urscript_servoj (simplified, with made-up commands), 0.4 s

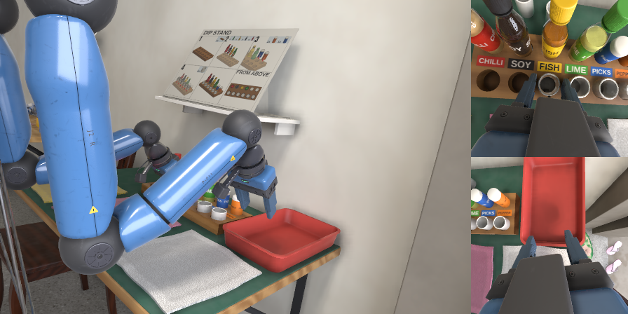R joints 14 2 133 14 -102 -17, 500 -268 135, 56 10 -82, 17 -98 0, 59. L joints -19 5 113 -9 -82 13, 556 85 55, 59 -5 -81, -9 -100 -1, 51. Torso joints 637. Base. Camera -108 -700 384, 74 64 -19, 67 -73 15
right: servoj([0.2494, 0.0415, 2.3135, 0.2463, -1.7818, -0.2997])
right: rq_move(94)
left: servoj([-0.3374, 0.0800, 1.9679, -0.1549, -1.4311, 0.2182])
left: rq_move(115)
set_torso([0.637])
set_base([0.000, 0.000, 0.0000])

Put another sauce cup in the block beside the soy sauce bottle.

left: servoj([-0.3351, 0.0581, 2.0885, -0.1521, -1.5285, 0.2011])
